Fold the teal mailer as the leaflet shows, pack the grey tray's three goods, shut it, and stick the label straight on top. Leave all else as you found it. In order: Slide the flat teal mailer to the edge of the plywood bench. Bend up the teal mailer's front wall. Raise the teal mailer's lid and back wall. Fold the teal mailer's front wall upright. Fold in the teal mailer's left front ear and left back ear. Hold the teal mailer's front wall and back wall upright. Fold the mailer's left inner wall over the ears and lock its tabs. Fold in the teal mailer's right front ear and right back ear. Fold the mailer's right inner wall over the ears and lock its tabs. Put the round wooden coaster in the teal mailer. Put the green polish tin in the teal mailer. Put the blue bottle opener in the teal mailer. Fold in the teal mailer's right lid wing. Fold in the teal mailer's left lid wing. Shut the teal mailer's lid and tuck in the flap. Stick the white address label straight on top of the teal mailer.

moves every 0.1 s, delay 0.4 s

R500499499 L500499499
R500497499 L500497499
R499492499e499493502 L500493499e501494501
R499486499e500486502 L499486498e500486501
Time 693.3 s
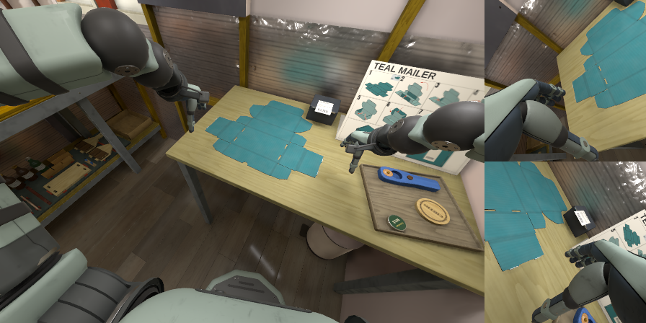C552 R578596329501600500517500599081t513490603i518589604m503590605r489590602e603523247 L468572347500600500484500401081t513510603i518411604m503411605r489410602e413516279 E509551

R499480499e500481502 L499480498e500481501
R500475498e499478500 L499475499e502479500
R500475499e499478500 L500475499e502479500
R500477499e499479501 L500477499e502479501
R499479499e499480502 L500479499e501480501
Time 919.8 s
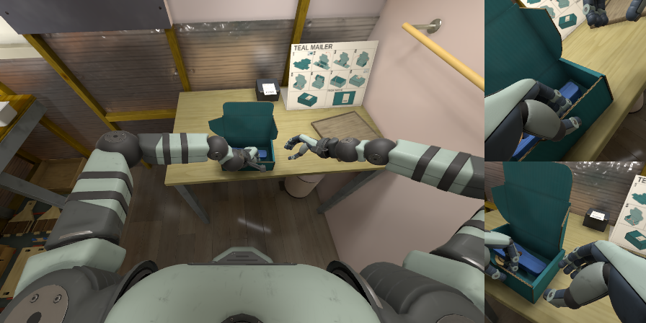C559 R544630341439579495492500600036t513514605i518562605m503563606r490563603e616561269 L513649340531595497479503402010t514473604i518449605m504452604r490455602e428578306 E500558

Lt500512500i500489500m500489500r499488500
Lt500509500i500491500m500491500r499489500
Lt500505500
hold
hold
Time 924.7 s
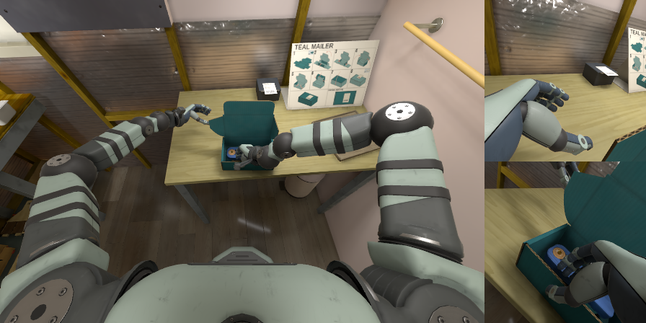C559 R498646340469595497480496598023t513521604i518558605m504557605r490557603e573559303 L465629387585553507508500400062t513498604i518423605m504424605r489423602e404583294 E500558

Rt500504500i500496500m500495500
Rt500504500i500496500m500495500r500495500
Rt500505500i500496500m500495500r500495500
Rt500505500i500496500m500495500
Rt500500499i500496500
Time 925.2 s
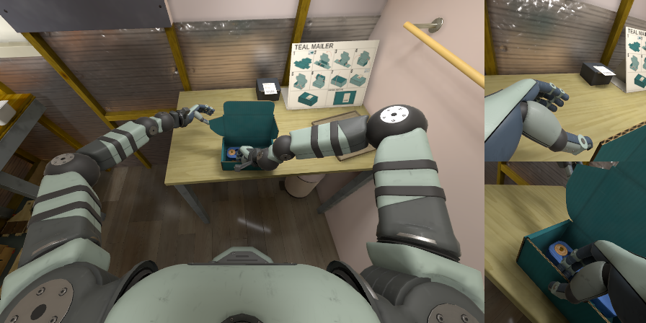C559 R498647340469595497480496598012t513526604i518552605m504550605r490548602e573560304 L467630386585553507508500400062t513498604i518423605m504424605r489423602e404583294 E500558

R500500499t500499500i500495500
Ri500495500
Rt501514496i499494497m500496498r500497500
Rt503525489i499489494m500493496
Rt503525488i499488493
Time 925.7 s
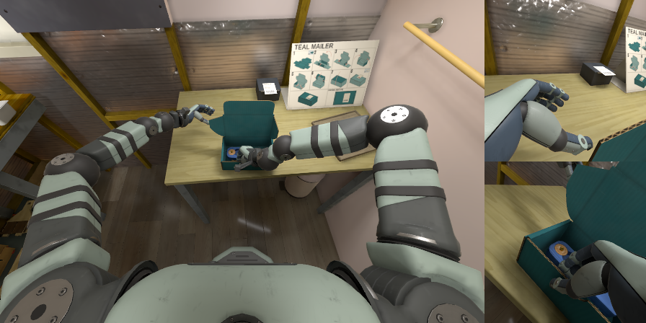C559 R498647340469595497480496598001t513531605i518546605m504543606r490542602e573560304 L466630386585553507508500400062t513498604i518423605m504424605r489423602e404583294 E500558

Rt502524489i499487494m501492496r500498500
Ri498486493r501496498
R500498499t502524488i498485493m502491495r501495497 L500499498
Rt502525488
Rt501528486i496485492r500497498 L500498498
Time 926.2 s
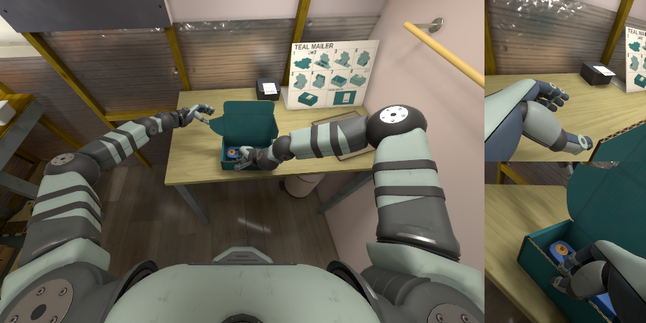C559 R498648340469595497480496598000t513533604i518545605m502541605r490540603e573560304 L467630386585553507508500400062t513498604i518423605m504424605r489423602e404583294 E500558

Rt502529485i499484492m501491495r501497498
Rt503532482i499482490m501490494r501496498
Rt503531482
R501501499 L501499497t500496500i499503500m500504500r500503500
R501504499m502489493 L501499496t500494500i499505500m500505500r500505500
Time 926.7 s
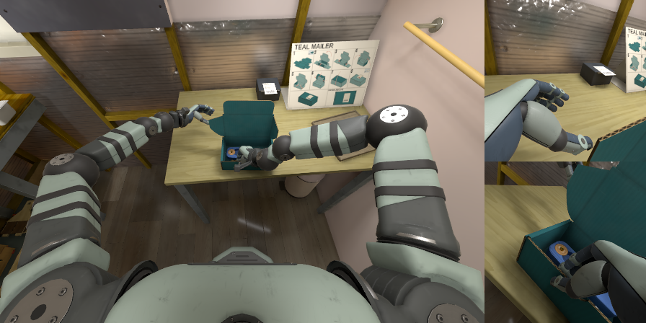C559 R498647340469595497480496598000t514533604i517544605m503541605r489538602e573560304 L466629386585553507508500400062t513498604i518423605m504424605r489423602e404583294 E500558

R501507499 L501499495m500505500
R501509499 L501500496t500496500i500501500m500501500r500503500
R501510499 L501501492t500487500i500506500m500504500
L501501484t500499500i500501500m500501500
Rt503532481i499484491m502492495 L501501479t500503500
L503501476t500507500
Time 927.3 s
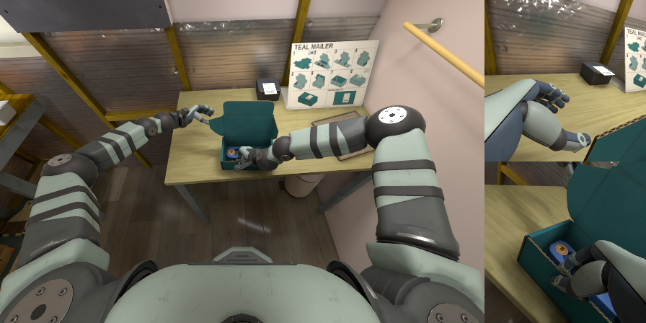C559 R497648340469595498480496598000t514533604i518543604m503540604r489538602e573561304 L466629385585553507508500400053t513493604i517428605m504428605r489428602e403583294 E500558

L507501477t500506500
L512500479e493505492
L518499484t501505500
L523497490
L525496497t502506500
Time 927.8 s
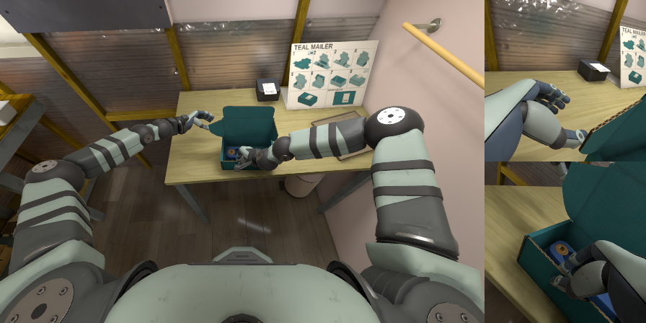C559 R497648341469595498480495598000t514533604i517543604m502540604r489537601e573561305 L467630376585553507508500400048t512490605i517429605m504430605r489429602e395583288 E500558

L525496502t503505500
L520496504
Lt504502500
hold
L501500501t504500500
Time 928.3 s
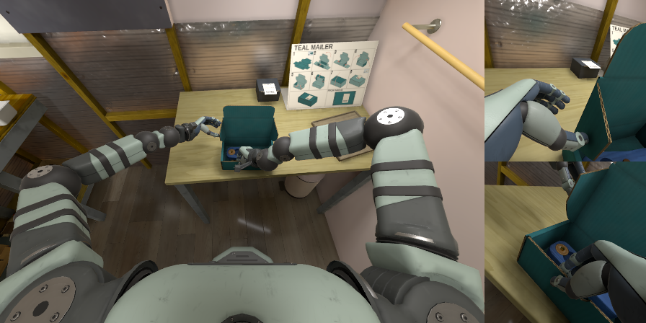C559 R497649341469595498480495598000t514533604i517543604m502540604r489537601e573561305 L477630370585553507508500400051t510493604i517429605m504430605r489429602e397585290 E500558

Lt503499500
L504501499t501496500i500503500m500503500r500503500
L507502496t500494500i500505500m500505500r500505500
L510503496t500494500m500505500r500505500
L511502498t500494500i500505500m500505500r500505500
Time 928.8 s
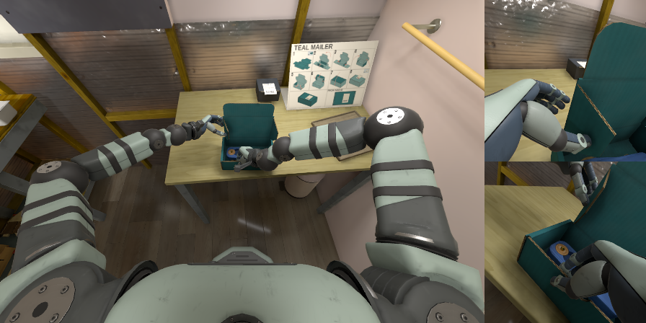C559 R497649341469595498479495598000t514533604i517543604m502540604r489537601e573561305 L481629371585553507508500400054t513496604i517429605m504430605r489429602e399585291 E500558

L510501501t500495500i500505500m500505500r500505500
L509501503t500501500i500505500m500505500r500505500
L508500504i500506500m500505500r500505500
L506500505i500506500m500505500r500505500
L505499505i500506500m500505500r500505500
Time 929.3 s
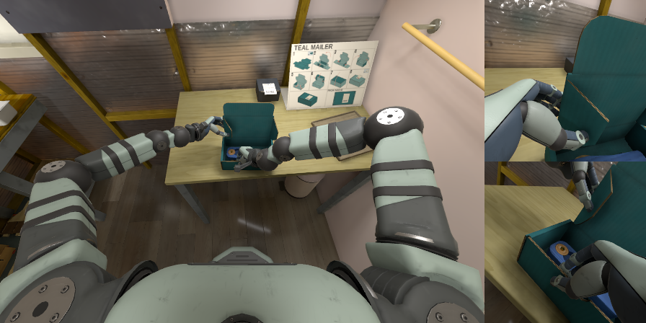C559 R497649341469595498480495598000t514533604i517543604m502540604r489537601e573561305 L484630370585553507508500400042t512489604i517434605m504435605r489434602e400585292 E500558

L505499504i500506500m500505500r500505500
Li500506500m500505500r500505500
L502500501i500506500m500505500r500506500
Li500506500m500505500r500506500
Li500506500m500505500r500506500
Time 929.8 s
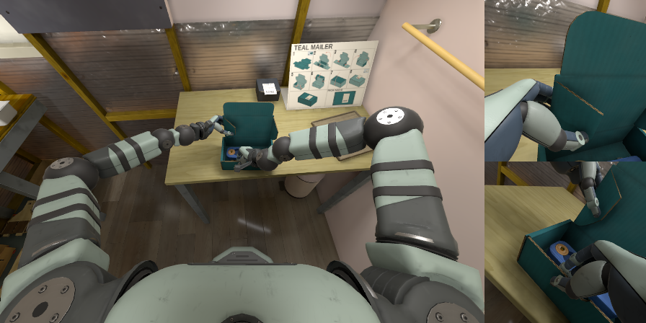C559 R497649341469595498479495598000t514533604i517543604m502540604r489537601e572561305 L488629372585553507508500400034t511491604i517444606m504444605r489443602e403586294 E500558

Li500506500m500505500r500506500
Li500501499m500505499r500501500
Lm500506499
Lt502491500i500505498m500501499r501502499
Lt502481498i500511497m500503498
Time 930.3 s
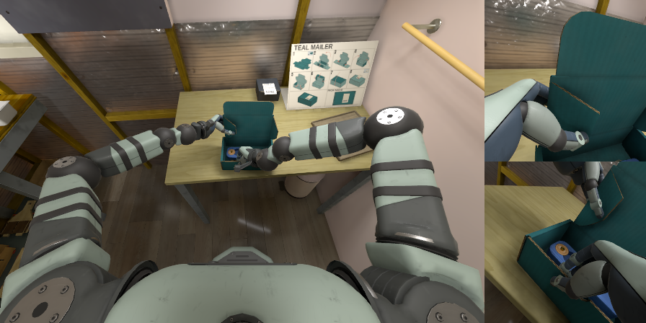C559 R497649341469595498479495598000t514533604i517543604m502540604r489537601e572561305 L488629372585553507508500400027t511492604i517452606m504451606r489451603e403585294 E500558

Lt503474496i499514495m500505497r500504499
L500500500t502478495i499514494m500507496r500503499
Lt501484496i499514494m500507498r500503499
Lt501486496i500516493m500507499
Lt501484495i500517491m501508498
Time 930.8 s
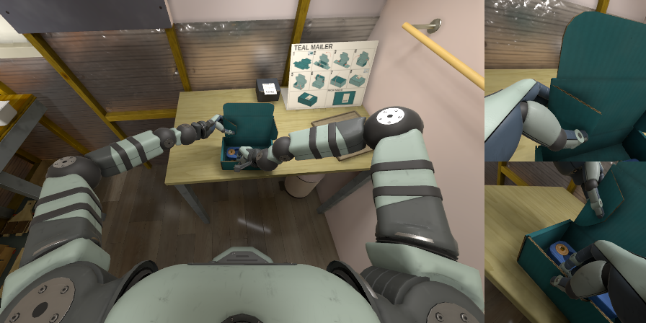C559 R497649341468595498479495598000t514533604i517543604m502540604r489537601e572561305 L488629372585553507508500400018t512486604i518456605m504454605r490453602e403586294 E500558

Lt501482494i499516491m501508497
Li498514493m501507497
hold
hold
L500501500500501500500
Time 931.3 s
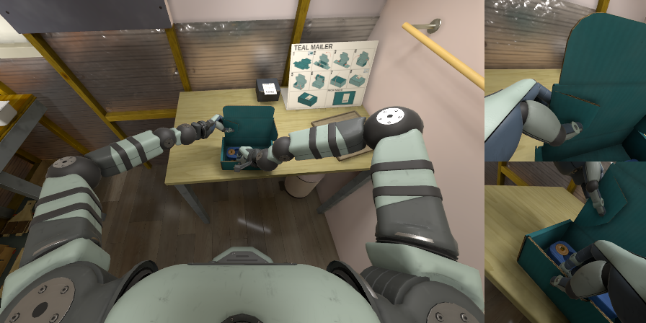C559 R497649341468595498479495598000t514533604i517543604m502540604r489537601e572561305 L488629372585553507508500400003t512477604i517462604m503460604r490457601e403585294 E500558

hold
Li498512494r500501500
R501508498t501517493i500491496m501496498r501498499
R501506498t501500500i500499500m500499500r500499500
R501503498t500499500i500501500m500501500r500501500
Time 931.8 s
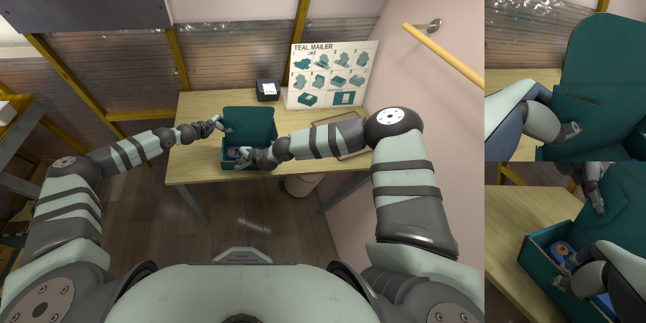C559 R497649341468595498479495598000t514533604i517543604m502540604r489537601e572561305 L488629372585553506507500400003t512477604i518463604m504461605r490457601e403585294 E500558

R501500498
R501497497t499500500i500501500m500501500r500502500
R501496498i500501500m500501500
R500490498t499496499i500505499m499505499r499507501 Lm500507496r500501500
R500480498t499493500i500511500m500512500r500511501
R503473499t499490500i500514500m500512500r500519501
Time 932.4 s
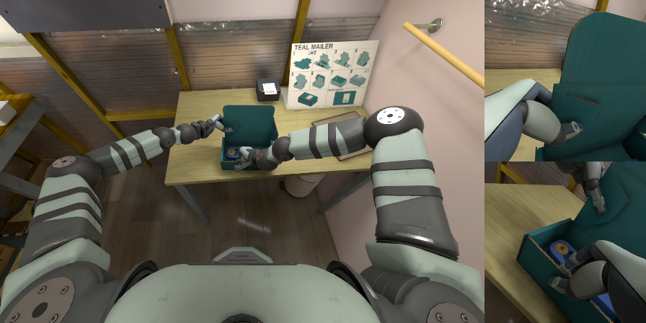C559 R498649340469595497480496598000t515530604i517545604m502541604r489538602e572561304 L488629372585553506507500400003t512478604i517463604m504461605r490458601e403585293 E500558

R508473499499500501500t499489500i501513501m501514501r500518500
R521478500498500504500t499492500m502510501r501511499e528492488
R538486501497498507500r501505499e549502479
R549491500497497508500e556508472 Lt500480494i499511494m500508495r500502499
R552493500497497508500r500501500e552508468
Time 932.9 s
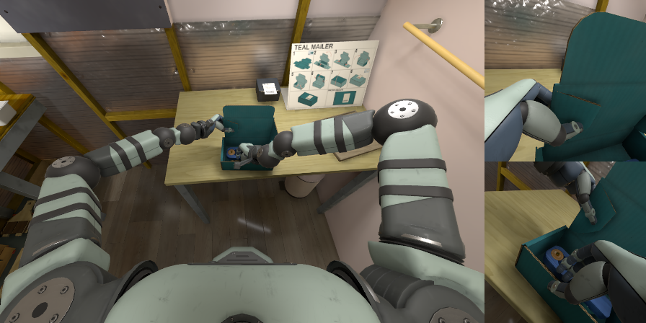C559 R498641340469595497480496598017t514524604i517555604m501552604r489551603e574555303 L488629372585553506507500400003t512478604i517463604m504461605r490458601e403585293 E500558

R551494501497497509500m500501500
R550493501497497509500
R548493508497497508500
R542493519497497508500
R529493527497497507500
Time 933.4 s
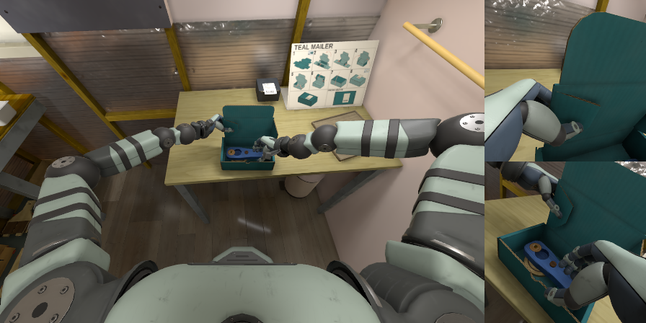C559 R518633340459591491477499597034t513516604i518563605m503562605r490563602e597555290 L488629372585553506507500400003t512478604i517463604m504461604r489459601e403585293 E500558

R511495528498497505500
R496496523 Lt499480494i499510495
R488498515
R485498506
R485499499
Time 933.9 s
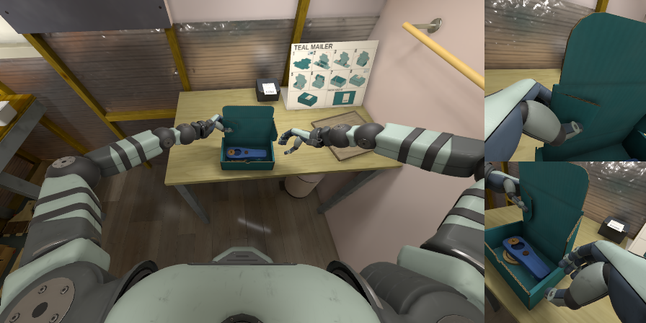C559 R541630348445582484472500596034t513516604i518563605m503563605r490563602e609558279 L488629372585553506507500400003t512478604i517463604m503461604r489459601e403585294 E500558

R489500496
R495500497i500499500 Lm501509494
hold
hold
hold
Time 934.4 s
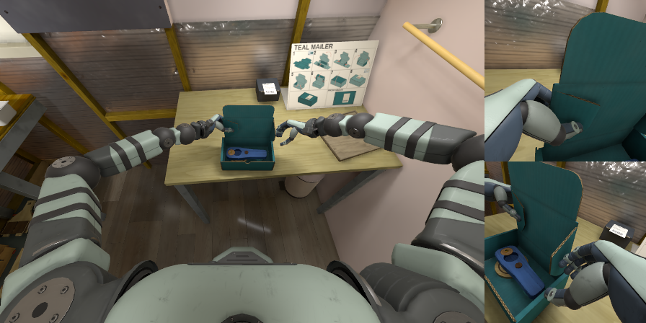C559 R536628355444581483470500595034t513516604i518563605m503563605r490563602e604558284 L488629372585553506507500400003t512477604i517462604m503461604r489459601e403585293 E500558

hold
R499500499
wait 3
R500500497 L501501496503500500500
R500501496 L500501494507499500500
R500503494 L500501492510499500500
R500505492 L500502491513500500500
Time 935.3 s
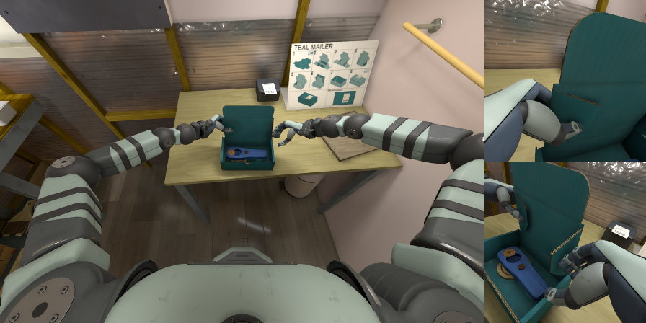C559 R534629354444581483470500595034t513516604i518562605m503563605r490563602e604558285 L488629372585553506507500400003t512477604i517462604m504461604r489459601e403585293 E500558

R500506492 L500503489515500500500
R500507492 L500504489516500500500t498481493i499510495m501510493r501502499e499519492
R500508492 L501505489516500500500
R499509493 L500506489516500500500
R499509493 L500507489516500500500t497483494i499513494m502511493
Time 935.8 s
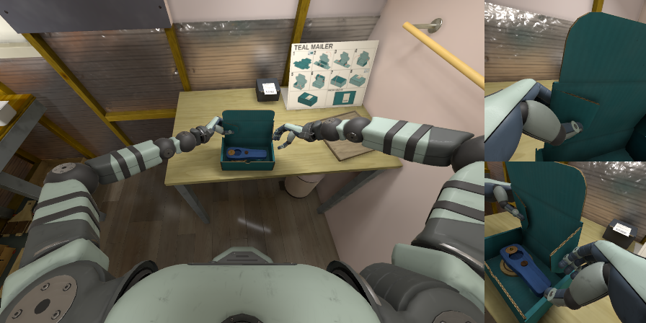C559 R534631351444581483470500595034t513516604i518562605m503563605r490563602e605559284 L488629369585550517507520402003t512477604i517462604m504461604r489459601e400590290 E500558

R500510493 L500508489516499500500
R500509495 L500509490515499500500
R500508496 L500509491514500500500
R500506497 L500509493512500501500i498511495m502511493
R499504499 L500508495509500501500
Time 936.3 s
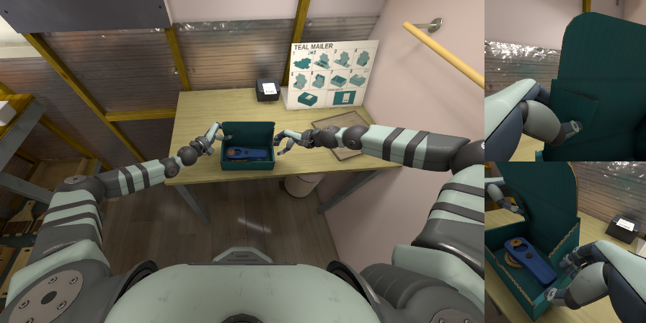C559 R534635348444581483470500595034t513516604i518562605m503563605r490563602e605560283 L488630365585543530508546412003t512476603i517461605m503460604r490459601e401596287 E500558

L500507497505500500500
hold
L500504500
Ri500501500 Li498509496
hold
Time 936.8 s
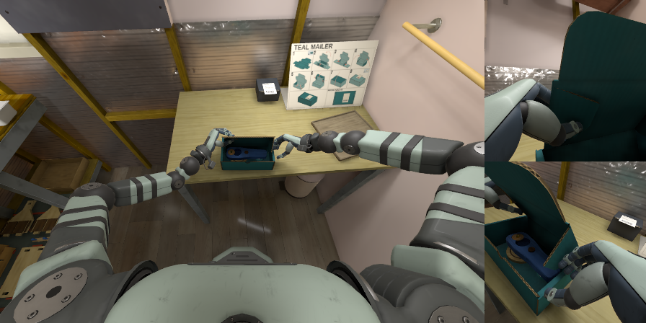C559 R534639347444581483470500595034t513516604i518562605m503563605r490563602e605563284 L488632362585535538508565424003t512477604i519462604m503461604r490459601e404604286 E500558

Ri500501501
Li501512494m502512492
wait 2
R509487502500502499500t500498500i500502499m500502500r500502500 L499505499503499501500t497482494i499510495
R517473504501504496500t500495500i500506499m500505500r500506500e510486487 L499505498507499501500
R511460508504504493500t500492500i500509500m500508500r500509500 Li498509496r500501500
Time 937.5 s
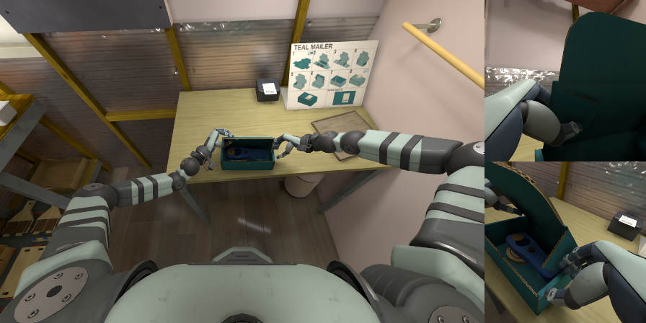C559 R534639347444581483470500595034t513516604i518563606m503563605r490563602e605563284 L488632362586535538508565424003t511477603i515462604m503461604r490459601e404604286 E500558

R499452511506505492500t500490500i500510500m500510500r500510500 L500504499
R488449513507505490500t500489500i500510500m500511500r500511500
R479453512507505489500t500488500i500510500m500511500r500511500 Li496506497
R465466510507506489500t500488500i500511500m500511500r500510500
R454478507506506489500t500489499i500510499m500511500r500511500e458474525
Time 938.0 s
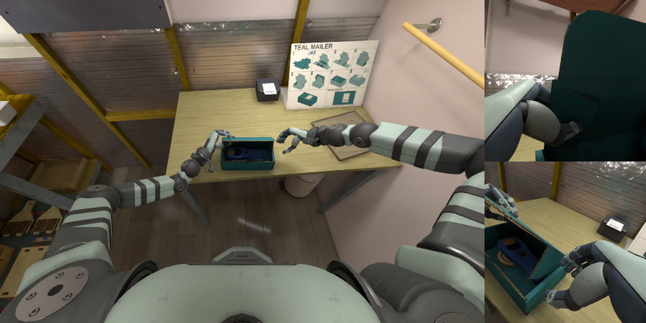C559 R539629350448584487475499597044t513512604i518568605m503568605r490568602e608557280 L488633362585533541508570429003t511477603i520462604m503461604r490459601e405606285 E500558

R448488504505506489500t500490497i500510497m500511499r500511498e449477528 Lt498481494i497508496r500502499
R447494503505506489500t500490496i500510496m500511497r500511496e441480527
R448501501505506490500t498489494i500511494m500511494r500509495
R450506498504506492500t500489494i500511493m500511493r500511494
R460507497503505494500t498491494i500508494m500508494r500508495
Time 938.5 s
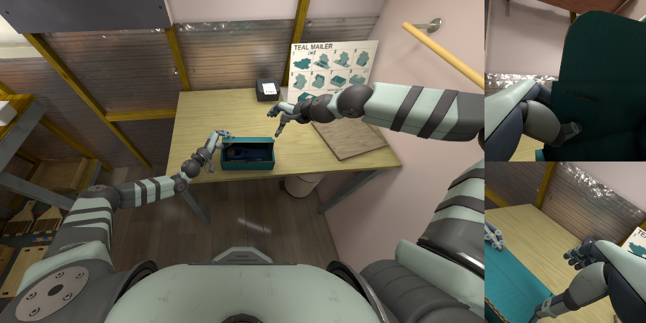C559 R525608357465594503484490598080t512493604i518586605m503585605r490586602e595540287 L488633361585533541508570429003t511477604i519462604m503462604r490459601e406606285 E500558

R473508497502504496500t500495497
R486510496t501498498r500502498
R496511495
R501509498t502499499
R501505502
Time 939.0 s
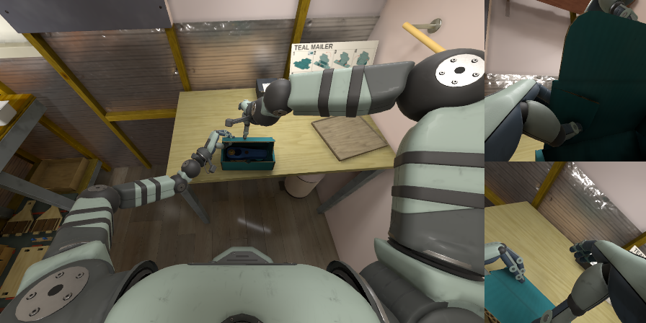C559 R498609357483598514493484599081t511477596i518602596m503603597r489603595e560533299 L489633361585532541508570429003t511477604i517462604m503461604r490460601e406606285 E500558

R500503505
R499502505 Lt500481494
R500501503
hold
hold
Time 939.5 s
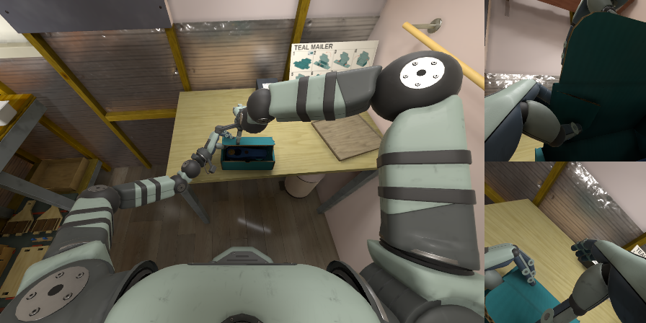C559 R495613357484598515494484599081t513475594i518603595m503604596r489604593e557535300 L488633361585533541507570429003t510477604i517462604m503462604r490459601e406606285 E500558

hold
Rt499501500
hold
R501500499
hold
Rt500499500
hold
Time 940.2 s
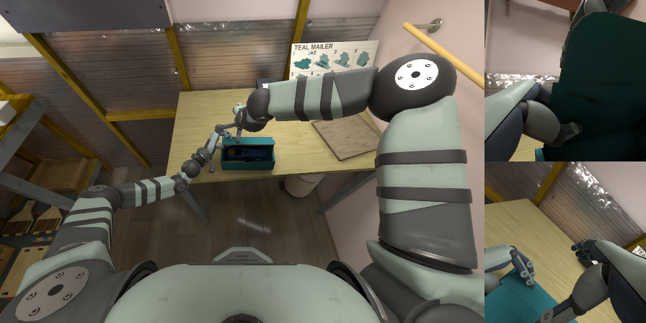C559 R495613358484598515494484599081t513475594i518603595m503604596r489604593e557535300 L489633361585533541508570429003t510477604i517462604m503462604r490459601e406606285 E500558

hold
L499500502t500485496i499506497m501509494
L499499503t500495499i500502499m501503498r500501500
L498499502t500501500i501500500m499500500r500499500
L498500499i500499500m499499500
L497500497i500499500m500499500r500499500
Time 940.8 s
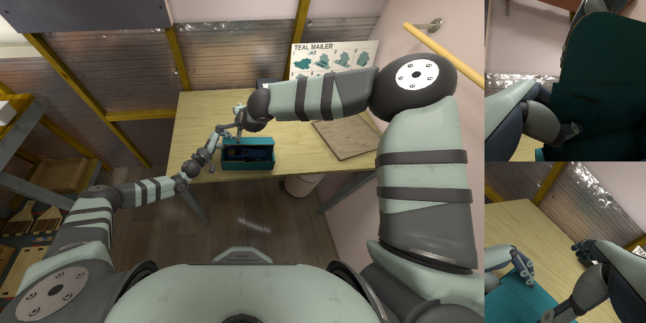C559 R495613358484598515494484599081t513475594i518603595m503604596r489604593e557535300 L489633361585533541508570429003t510477604i517462604m503462604r490459601e406606285 E500558

L497500496t499500500i500499500m500499500r500498500
L497500496t500502499i500497500m500498499r500497500
Rt499499499 L496500496t500505500i500490500m500492499r500493500
L494500496t502507500i501481500m500483500r500486500
L492500497t502510500i500480500m501483500r500483501
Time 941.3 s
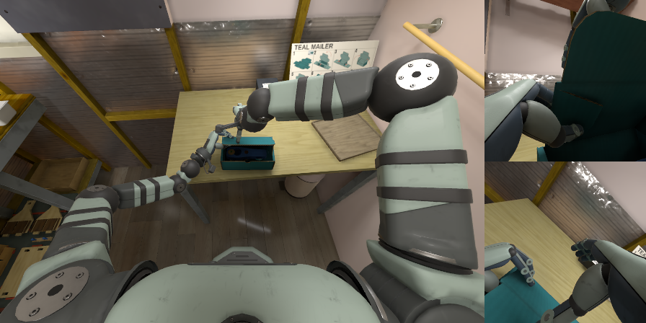C559 R495613358484598514494484599081t513475594i518603595m503604596r489604593e557535299 L488633361585533541508569428008t511480604i517460604m503459604r489458601e405606284 E500558

Rt499499499 L490500497t503512500i500484501m500483501
Rt500498499 L488500498t503514499i500488501m500487501r500487500e495501495
L485498500501500500500t501511500i500490501m500488501r500488500e493500494
Rt500498499 L481495502t500507500i500489500m500489500r500487500
Rt499498499 L477490502r500491500
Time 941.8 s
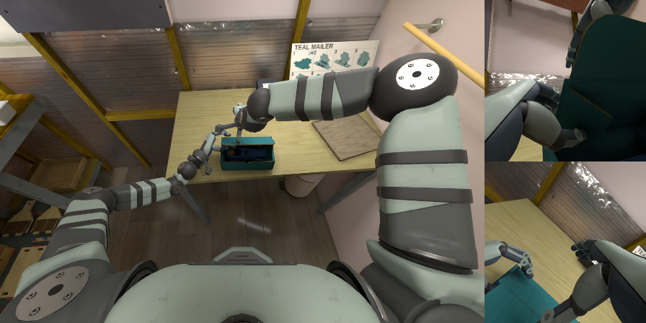C559 R495613358484598515494484599081t512474594i518603595m503604596r489604593e557535299 L484634359585533541508569428038t512491604i518440605m503441604r489441602e403605283 E500558

L477487502499501501500t499499501
L487491503494502504500t499498501
Rt499499499 L499496504488504507500t500497500
Rt499499499 L504499504485505509500t500497500
L504501504485505510500t500497500
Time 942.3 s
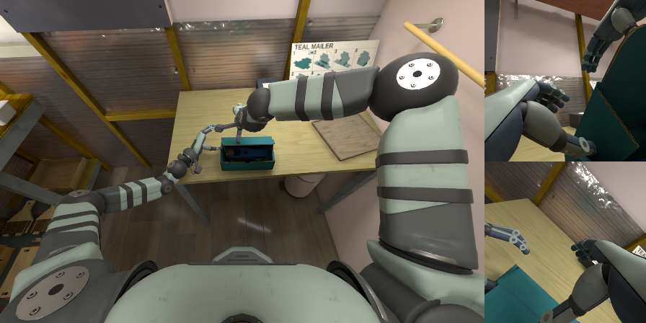C559 R495613358484598515494484599081t512473593i518603595m503604596r489604593e557535299 L474632360585533542508570429067t513504604i518425606m503425605r489425602e398603280 E500558

L503501504486505510500t500497500
Rt500499499 L503501504486505510500
L504500504485505510500
L504500504485505510500
Rt501498498 L504501504485505510500
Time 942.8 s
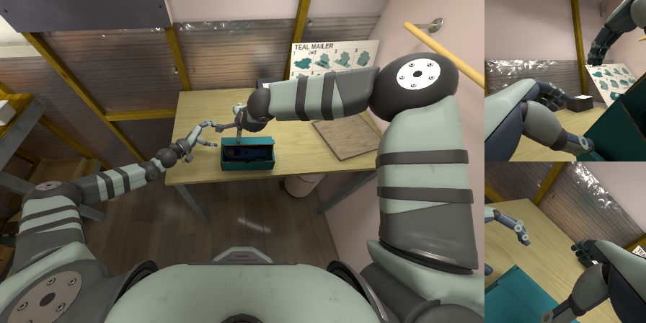C559 R495613358484598515494484599081t511472593i518603595m503604596r489604593e558535299 L472631363581553525493551415064t513500605i518424605m503424605r489423602e392588282 E500558

L504502505486505510500e514485517
L504502505486505510500e517486518
L504501504485505510500e521486521
L504501504485505510500
L505502504485505510500
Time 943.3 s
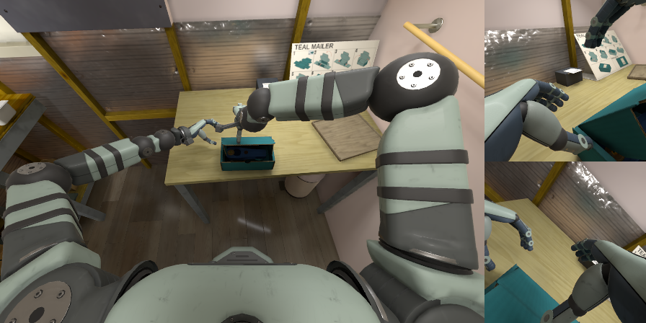C559 R495613358484598515494484599081t512471591i518603595m503604596r489604593e558535299 L473632365571570500477523405062t513498605i518424605m503424605r489423602e396578289 E500558

L505503504485505510500
L505502503486505510500
Rt500499499 L506504503487505509500
L509506503489504508500
L515510501493502505500
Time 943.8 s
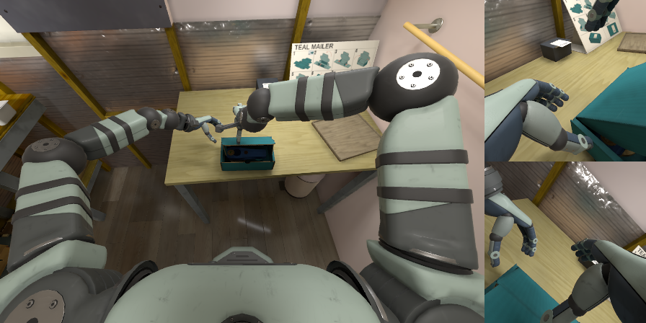C559 R495613358484598515494484599081t512471591i518603595m503604596r489604593e558535299 L474634367558578476468494406062t513498605i518424605m503424605r489423602e406571297 E500558

L518513499
Rt500499498 L512510498
hold
Rt500499499
hold
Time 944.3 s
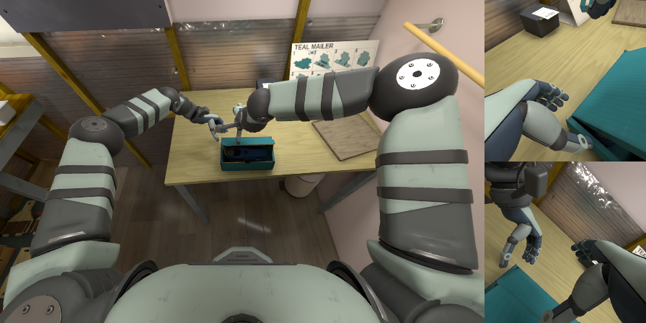C559 R495613358484598515494484599081t512470590i518603595m503604596r489604593e557535299 L478638369544578455464469412062t513498605i518424605m503424605r489423602e425568306 E500558

hold
hold
Rt500499499
hold
hold
hold
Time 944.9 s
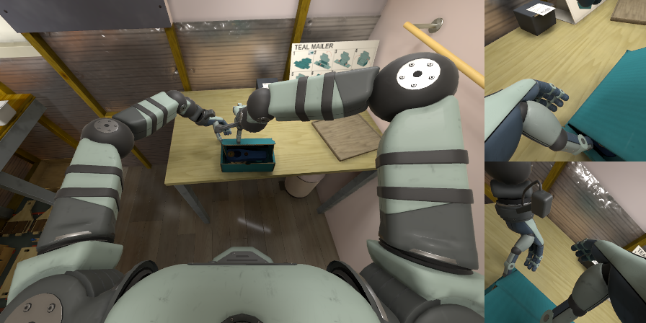C559 R495613358484598515494484599081t512469589i518603595m503604596r489604593e557535299 L481640369543578454464469412062t512498605i518424605m503424605r489423602e428569306 E500558

hold
hold
hold
hold
Rt499499499
L501500498
hold
hold
Rt500500499
hold
hold
hold
Rt500499498
Rt500498498
hold
Rt501498498
hold
Rt501498498
hold
hold
hold
hold
hold
hold
hold
hold
hold
hold
hold
hold
hold
hold
hold
Rt500498498
hold
hold
hold
hold
hold
hold
hold
hold
Rt500498499
hold
hold
hold
hold
hold
hold
hold
hold
hold
Rt500498498
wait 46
Rt499498499
hold
hold
Rt498497497
Rt502498497
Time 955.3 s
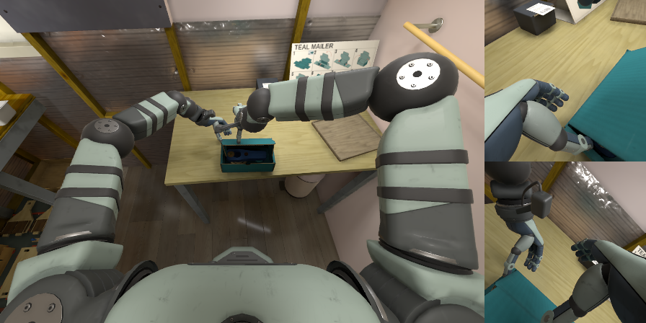C559 R495613358484598515494484599081t511469588i518603595m503604596r489604593e557535299 L481641369543578454464469412062t512498605i518424605m503424605r489423602e428570306 E500558

Rt502498497
Rt500499497
Rt496498497
Rt497498497
hold
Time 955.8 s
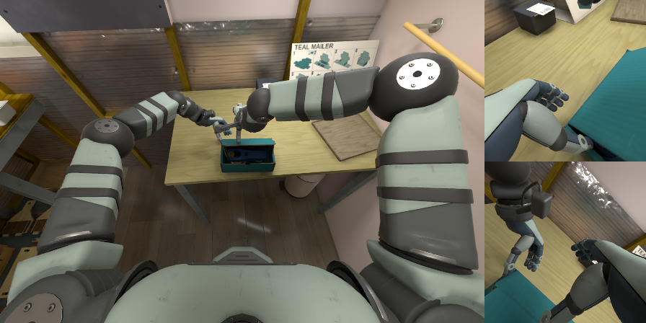C559 R495613358484598515494484599081t512468589i518603595m503604596r489604593e557535299 L481641369543578455464469412062t512498605i518424605m503424605r489423602e428570306 E500558

hold
Rt501497497
Rt501497498
Rt502497498
hold
Rt500498497
Rt500498497
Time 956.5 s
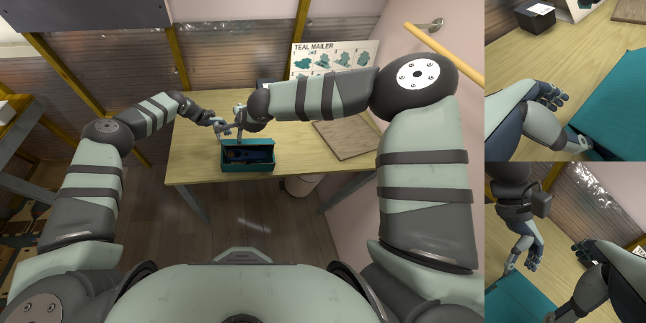C559 R495613358484598515494484599081t510469588i518603595m503604596r489604593e557535299 L481641369543578454464469412062t512498605i518424605m503424605r489423602e428570306 E500558

L498497498t500498500i500502500m500502500r500502500
L486491494t500495500i500505500m500505500r500505500
Rt502497498 L474485489501499500500m500505500
L474486478505498501500t500495500i500505500m500505500r500505500e456493483
L479490468510498502500t500495500i500505500m500505500r500505500
R500498499 L483493461513498502500i500505500m500505500r500505500
